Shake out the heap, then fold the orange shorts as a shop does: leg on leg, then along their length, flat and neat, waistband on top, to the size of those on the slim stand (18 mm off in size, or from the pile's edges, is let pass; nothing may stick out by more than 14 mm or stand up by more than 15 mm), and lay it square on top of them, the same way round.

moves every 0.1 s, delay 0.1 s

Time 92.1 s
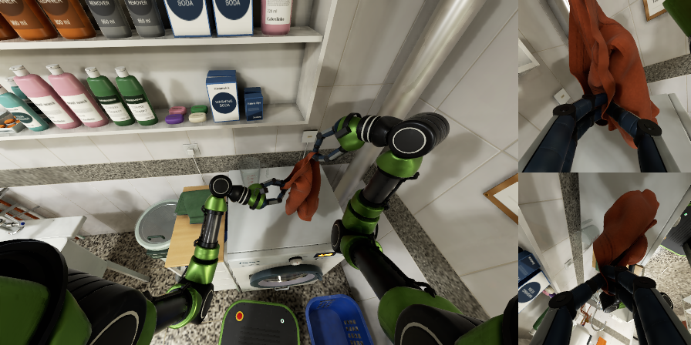C548 R542588348452583528531545416000t500495646i512505647m488504647e570634300 L521631347588515546533550420000t500506646i512497646m488496648e449658263 E505548

R503501497 L498492506515502511500
R504501497 L498492507517502512500
R504501497 L498491507518502513500
R504500497 L498491507518502512500
R504500497 L498491507518502512500
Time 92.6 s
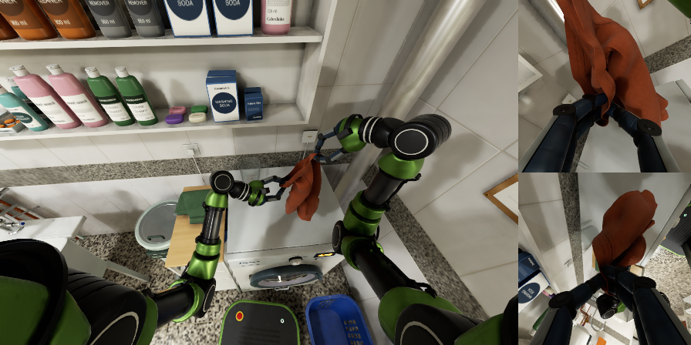C548 R543589348452583528531545416000t500495646i512505647m488504647e571634299 L520629350586519547523569431000t500506646i512497646m488496648e451656268 E505548

R505500497 L498491507518502512500
R505501497 L498492507518502513500
R505501497 L498491507518501513500
R504501497 L498491507518501513500
R504500497 L498491507517501513500
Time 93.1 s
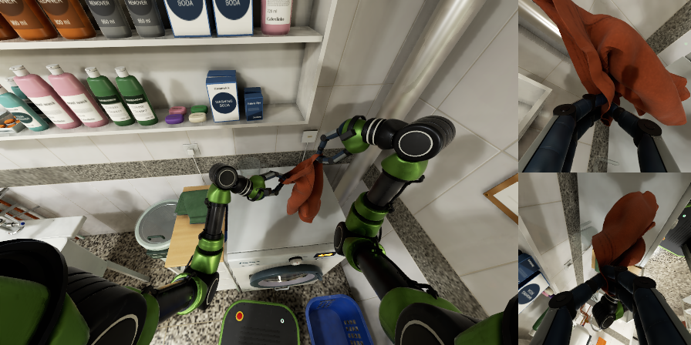C548 R545590347452583528531545416000t500495646i512505647m488504647e572635298 L520626353584521549508586449000t500506646i512497646m488496648e453655272 E505548

R504500497 L498491507518502513500
R504500497 L498491507518502512500
R504501497 L498492507518502512500
R504501497 L498492507518502512500
R504501497 L498492507518501513500
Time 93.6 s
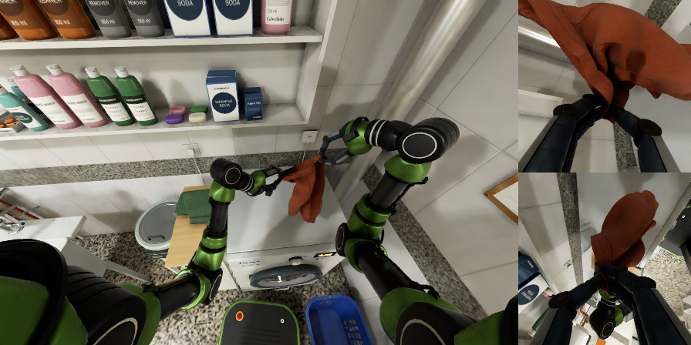C548 R547590347452583528531545416000t500495646i512505647m488504647e573635297 L519623356582523552492595470000t500506645i512497646m488496648e455654275 E505548

R504501497 L498491507517502513500
R504501497500501501500 L500491508516503514500
R504501496499502502500 L502491508515504514500
R505501496499503502500 L504491509515505515500
R505501496498503502500 L504491509515506515500
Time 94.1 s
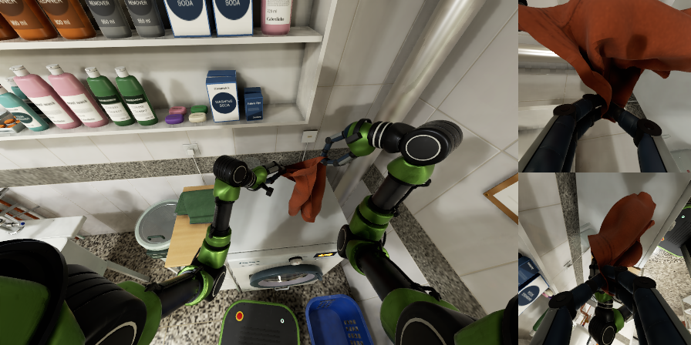C548 R549591346452583528529545416000t500495646i512505647m488504647e574636296 L519620360580526554474596492000t500506645i512497646m488496648e458653278 E505548

R505501497498503502500 L505491509515506516500
R504502497498503502500 L504490509514506516500
R504502497499503502500 L505490509514506517500
R504502497499503502500 L505490509513505518500
R504501496499503502500 L505490509513505518500m500528483
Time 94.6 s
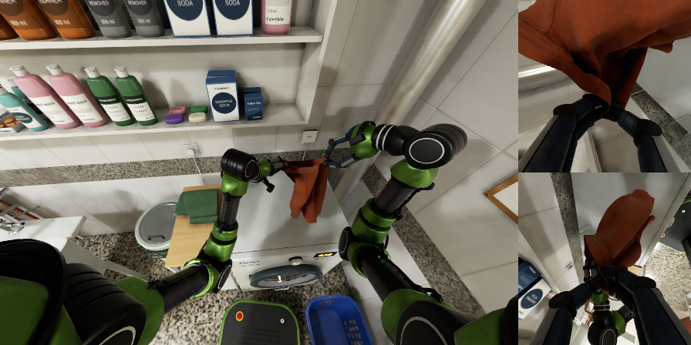C548 R551592345450582528524544414000t500495646i512505647m488504647e575637294 L521617364578533553454588513000t500506645i512497646m488496648e463650283 E505548

R505501496498503502500 L505490509512505519500
R505501496498503502500 L505490509512506519500
R504502497498503503500 L506490509511506519500
R504502497499503503500 L505490509510505520500
R504502497499503502500 L505490509509505520500
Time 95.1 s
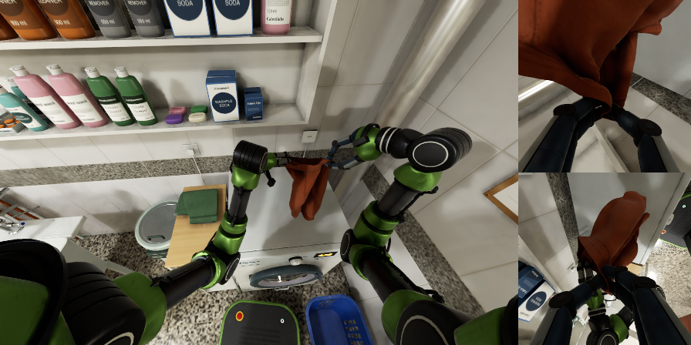C548 R553593344449581528519543412000t500495646i512505647m488504647e577638292 L523614368572544553435570530000t500506645i512498646m488496647e470645288 E505548

R504501496499503502500 L505490509508505520500
R504501496499504502500 L505490509507505520500
R504501496498504502500 L506490509508505520500
R504501497498503502500 L505490509509505520500
R504501497498503502500 L505491508510506519500
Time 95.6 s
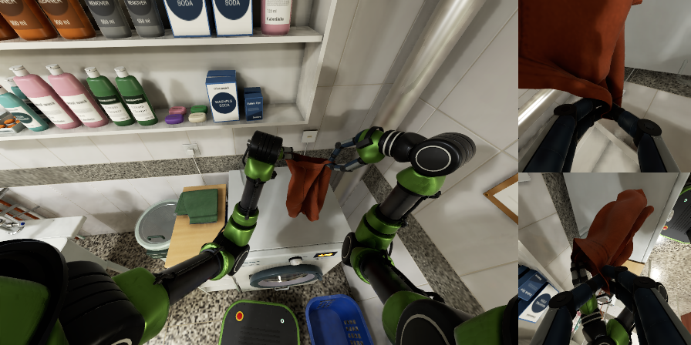C548 R555594344448580529514542410000t500495646i512505647m488504647e577639290 L525611372562557554422547541000t500506645i512498646m488496647e477640292 E505548

R504502497499503502500 L505490509510506518500
R504502496498504502500 L509491509510508517500
R504502496498504502500 L512490510510509517500
R505501497498504502500 L515490511509510516500i500523486
R505502497497504502500 L516490511509510516500
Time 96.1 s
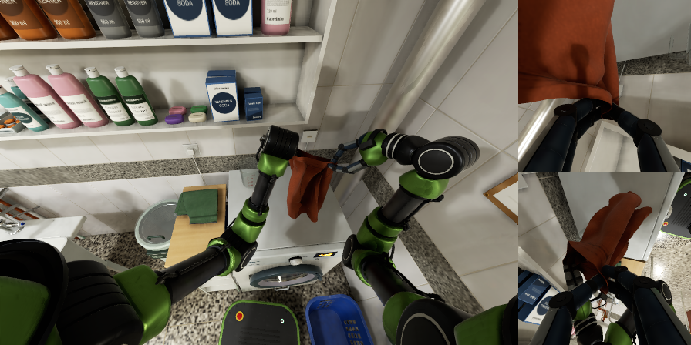C548 R557595343447580529509540409000t500495646i512505647m488504647e578640289 L529608376553564556418522553000t500505645i512498646m488496647e482636294 E505548

R505502497497504502500 L517490511509511516500
R504502497497504502500 L517491510509511516500
R504502497497504501500 L517491510509511516500
R504501497497505501500 L516491510509511515500
R504502497497505501500 L517491510509511515500
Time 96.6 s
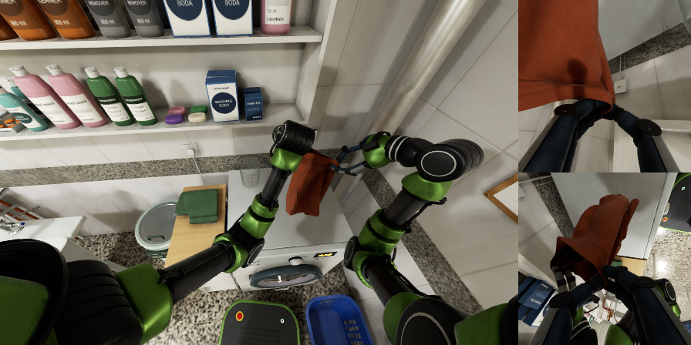C548 R559596342447579529503536407000t500495645i512505647m488504647e579641288 L535604381547569556425498566000t500505645i512499646m488496647e487632295 E505548

R505502497498505502500 L516490511509511515500
R505502497498504502500 L517490511509511516500
R505502497497504501500 L517491511509511516500
R504502497497504501500 L517490510509511516500
R504502497497504501500 L517491510509511516500
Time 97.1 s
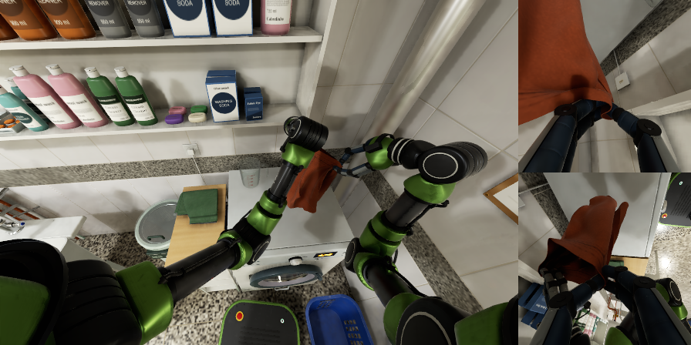C548 R561597342447579529496533406000t500495645i512505647m488504647e579641287 L542601385540572557438476575000t500505645i512499646m488496647e492628297 E505548

R504502497497505502500 L516491511509511515500
R504501497 L515491511508511515500
R503501497498503501500 L510493508506508511500
L505495504
hold
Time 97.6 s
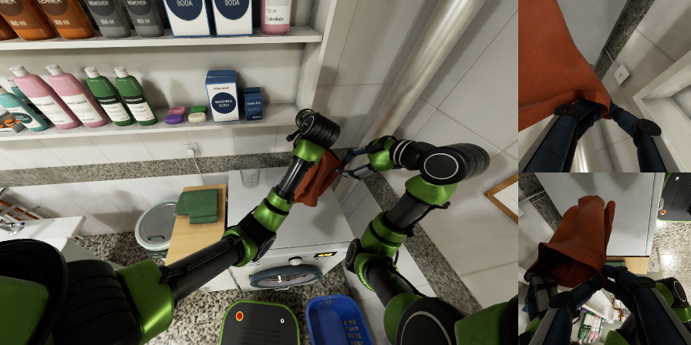C548 R563598341447579529491529405000t500495646i512505647m488503647e580641286 L548598389534574558454459579000t500505645i512498646m488496647e495625298 E505548

hold
hold
hold
hold
hold
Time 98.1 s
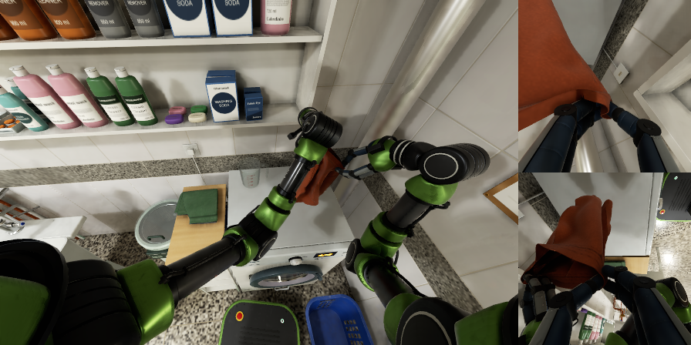C548 R563598341447580529491529405000t500495646i512505647m488503647e580641286 L549598389534574559456457579000t500505645i512498646m488496647e495625298 E505548

hold
hold
hold
hold
hold
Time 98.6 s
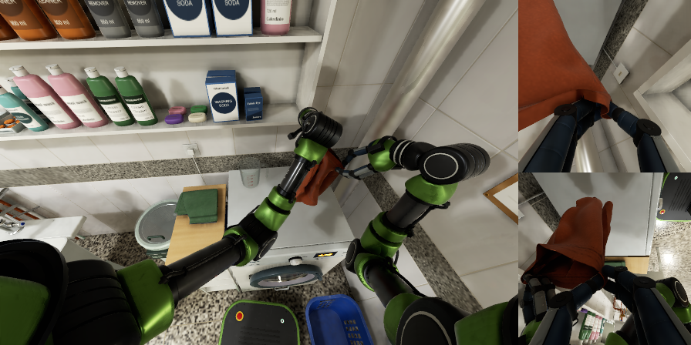C548 R563598341447580529491529405000t500495646i512505647m488503647e580641286 L549598389534574559456457579000t500505645i512498646m488496647e495625298 E505548

hold
hold
hold
hold
hold
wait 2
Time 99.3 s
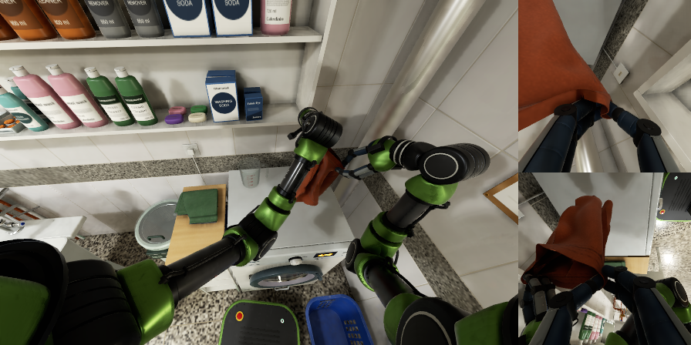C548 R563598341447580529491529405000t500495646i512505647m488503647e580641286 L549598389534574559456457579000t500505645i512498646m488496647e495625298 E505548

hold
hold
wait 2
R504493500 L503495499
R509486503 L510488498
R521470507 L522471501
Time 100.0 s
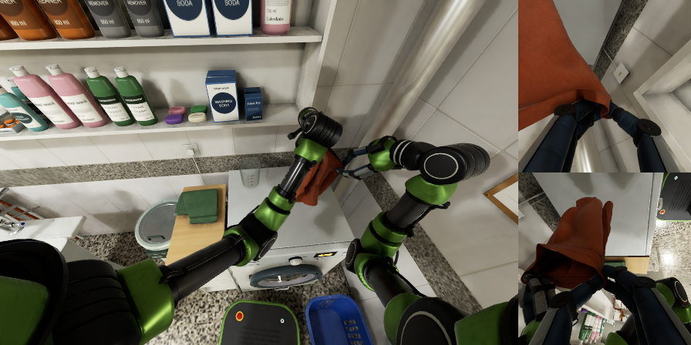C548 R563598342447580529491529405000t500495646i512505647m488503647e581640287 L549597389534574559456457579000t500505645i512498646m488496647e496624298 E505548

R526463507 L526464503
R503495500 L502495498
R471538491 L470539490
R472534491 L472535491
R502487500 L502488500
